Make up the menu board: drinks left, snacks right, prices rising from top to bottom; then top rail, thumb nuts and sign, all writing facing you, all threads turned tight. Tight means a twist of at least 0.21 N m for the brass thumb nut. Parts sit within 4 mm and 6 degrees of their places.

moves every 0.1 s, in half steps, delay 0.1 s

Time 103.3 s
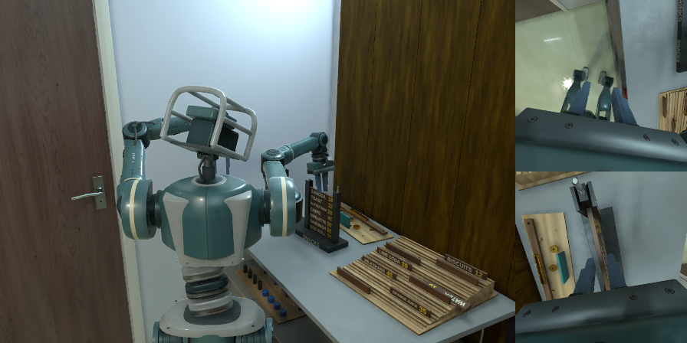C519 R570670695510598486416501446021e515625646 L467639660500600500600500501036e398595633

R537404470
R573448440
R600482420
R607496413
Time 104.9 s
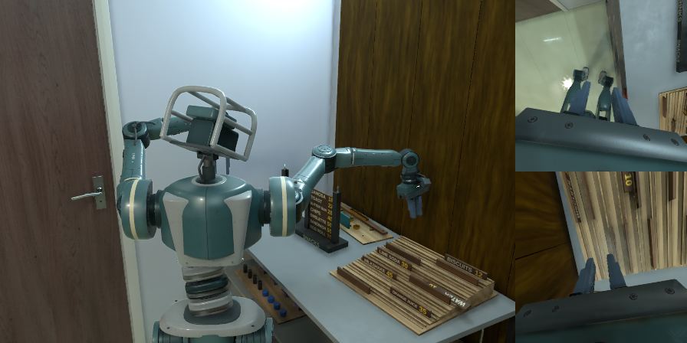C519 R649674629521598492415513448021e560619636 L467639660500600500600500501036e398595633

R597558425508500488500
R597560425508500488500
R594562430506502489500
R587566439506502491500
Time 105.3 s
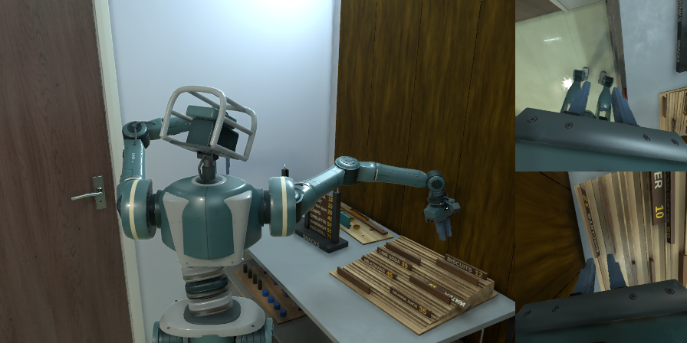C519 R670688612528596496417522449021e578626624 L467639660500600500600500501036e398595633

R567564460505500493500
R540558484
R517540503502500498500
R507518505
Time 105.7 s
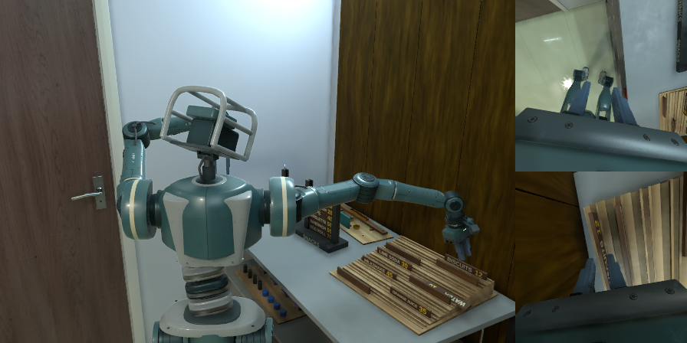C519 R682701605532595498418527450021e590636609 L467639660500600500600500501036e398595633

hold
hold
R498500502
R501510504
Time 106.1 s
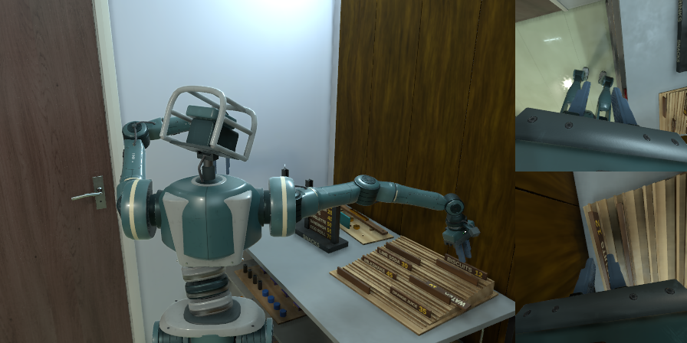C519 R683702605532595499418528450021e591638608 L467639660500600500600500502036e398595633

R507528505
R511538504
R509536504
R505526505500500500479
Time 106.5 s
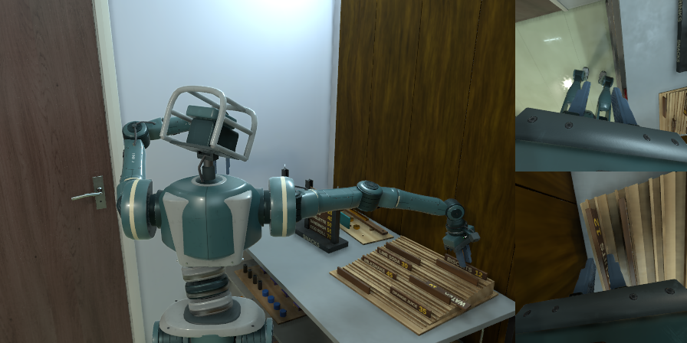C519 R684709606533595499418528450021e592642605 L467639660500600500600500501036e398595633

R503512504
hold
hold
hold
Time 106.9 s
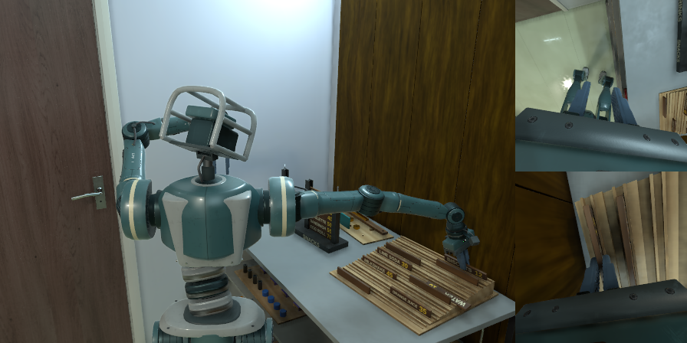C519 R684711606532595498417526450007e593645602 L467639659500600500600500501036e398595633

hold
R501488504
R494468501502500498500
R470452494495500507500
R435448483488500521500
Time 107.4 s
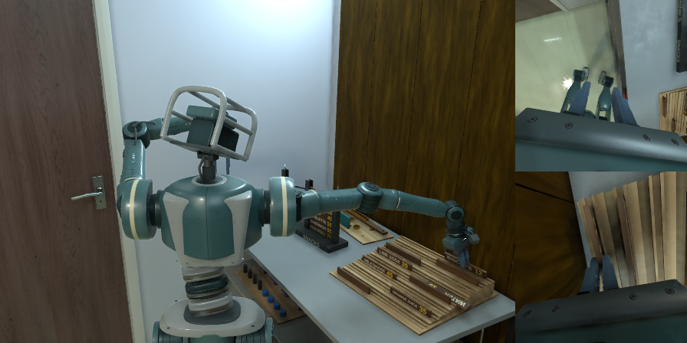C519 R684708606532595498418527450007e592642605 L467639660500600500600500501036e398595633

R409440484483500528500
R396432493482500530500
R397428517484500524500
R413428553492500512500
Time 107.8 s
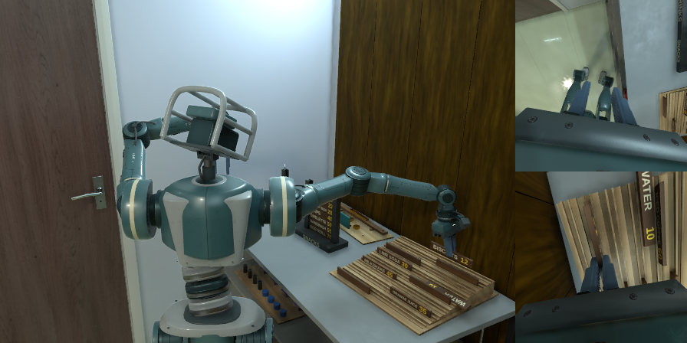C519 R666695603515598488415506448007e584631618 L467639660500600500600500501036e398595633

R422428579
R428430584498498502500
R430432586
R428432586
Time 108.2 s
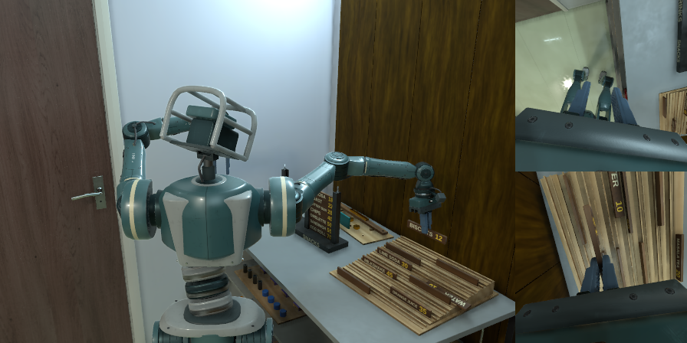C519 R648679618510598485415500448007e568623632 L467639660500600500600500502036e398595633

R428432584
R431432584
R430432586
R430432584
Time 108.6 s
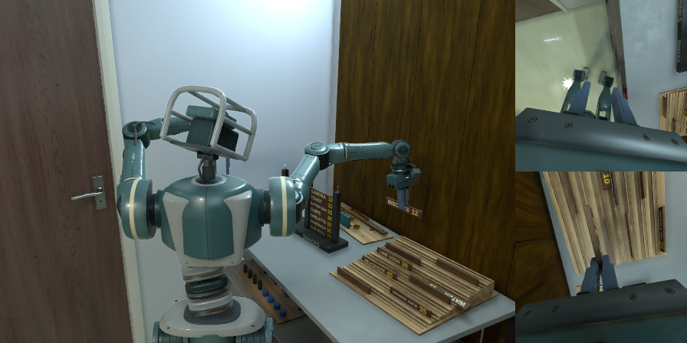C519 R633664637510598485415501448007e552616639 L467639660500600500600500501036e398595633

R428438584500498500500
R424450587
R416466589
R410486588
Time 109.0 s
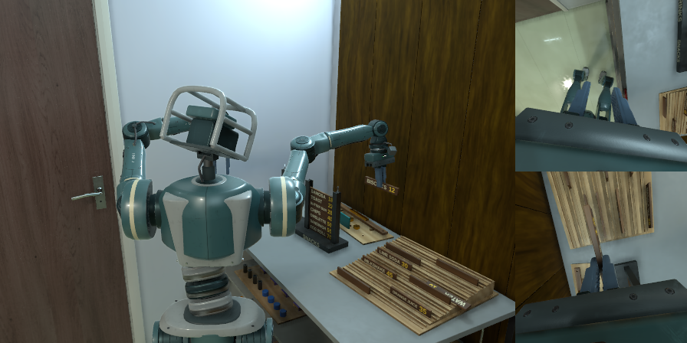C519 R616650657510598485415501447007e540612641 L467639660500600500600500501036e398595633

R406498587
R408504586
R404506589500498502500
R404506587
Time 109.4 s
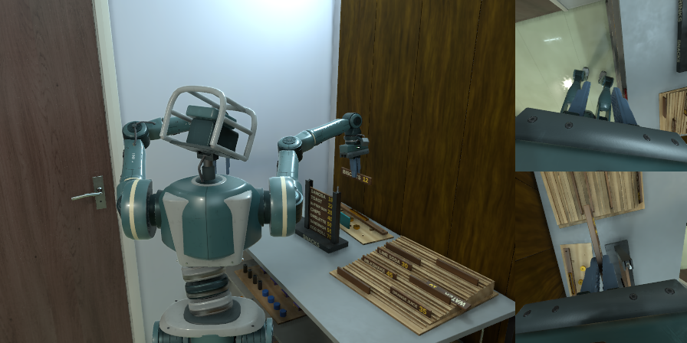C519 R593649679511598485415501447007e528613644 L467639660500600500600500501036e398595633

R411512582
R425522571
R447536550
R478546521
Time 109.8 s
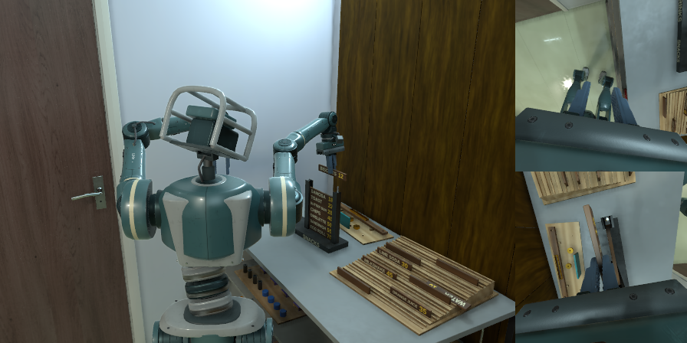C519 R576651694511598485416501446007e526615644 L467639660500600500600500501036e398595633

R497538505502500500500
hold
R500502500
hold
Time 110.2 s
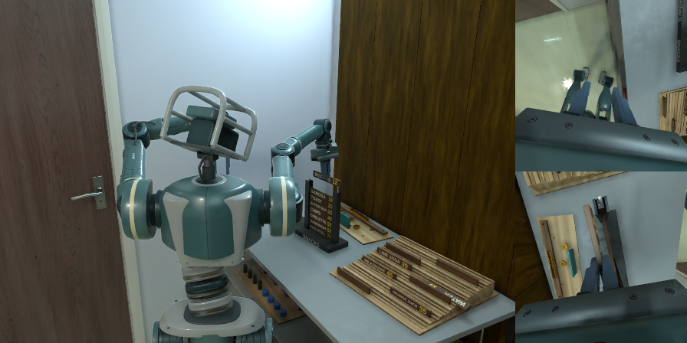C519 R574659697511598486416501446007e524619645 L467639660500600500600500501036e398595633

hold
R491500498505500503500
R482502493509500506500
R480502490509498506500
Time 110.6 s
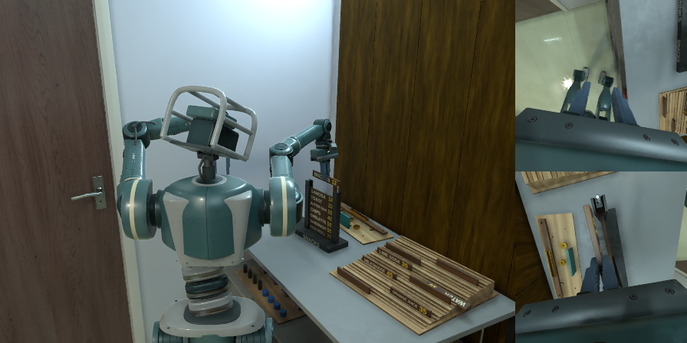C519 R572659697509599488416501446007e523619645 L467639660500600500600500501036e398595633

R484502491507498505500e471488496
R491512496
R498520498
R503516495
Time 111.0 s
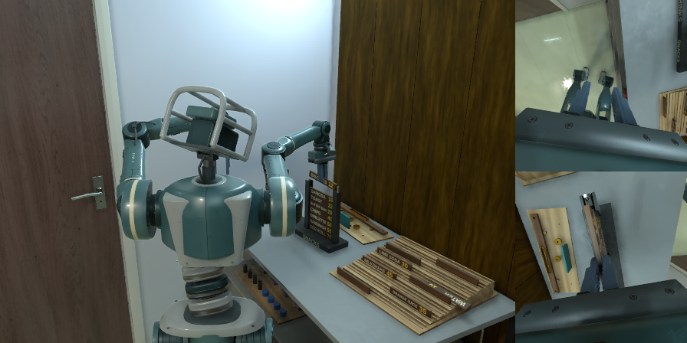C519 R569661695506600493416501446007e515618645 L467639660500600500600500501036e398595633

R505508495496502499500
R503510495491500494500
R502516498488500492500
R498522502493500493500
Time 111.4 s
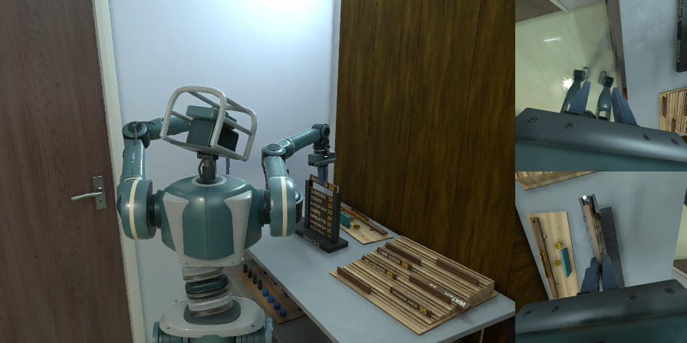C519 R570663695509599488416501446007e516620645 L467639660500600500600500501036e398595633

R498526502498500498500
R498522502
R500516502
R500510500
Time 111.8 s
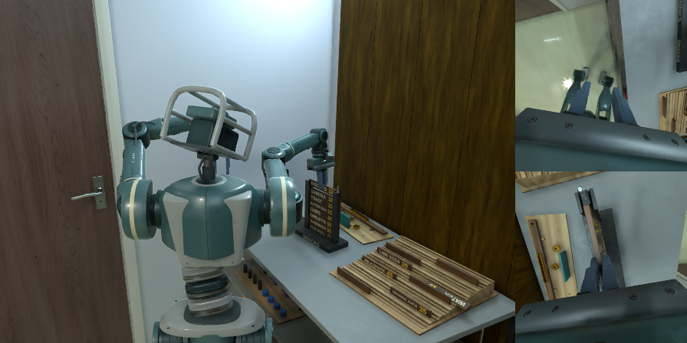C519 R570668695510598486416501446007e516623646 L467639660500600500600500501036e398595633

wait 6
R498500500
hold
hold
R500500500500500500514
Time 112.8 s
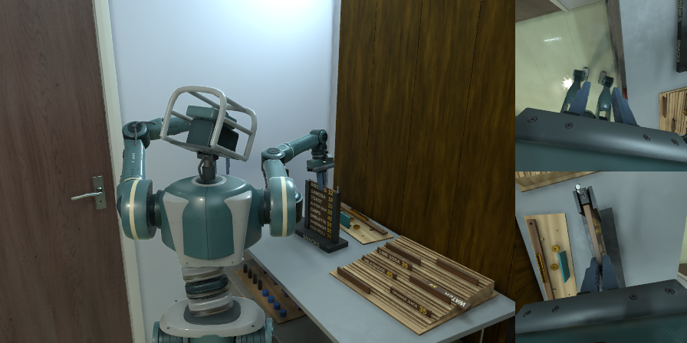C519 R569669695510598486416501446007e515623646 L467639660500600500600500501036e398595633

hold
hold
hold
R500496500
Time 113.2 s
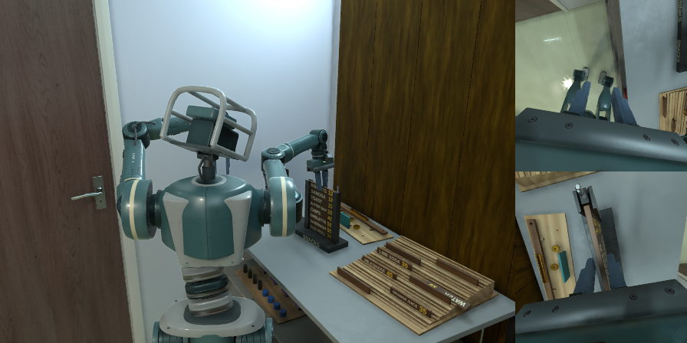C519 R569669695510598486416501446021e515623646 L467639660500600500600500501036e398595633

R500474500
R504450497
R516432476
R533430452
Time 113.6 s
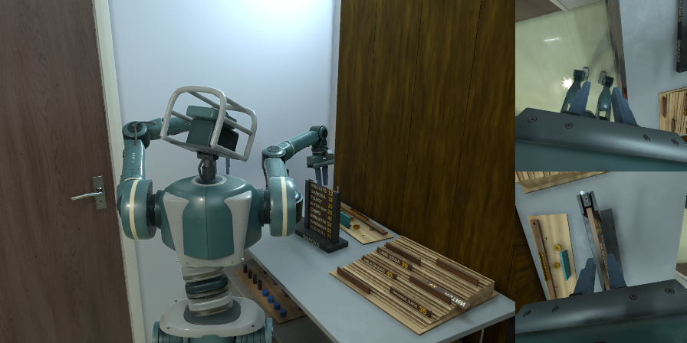C519 R570662694510598486416501446021e516619645 L467639660500600500600500501036e398595633

R552452424
R568484402
R572498393
R572500393498502498500
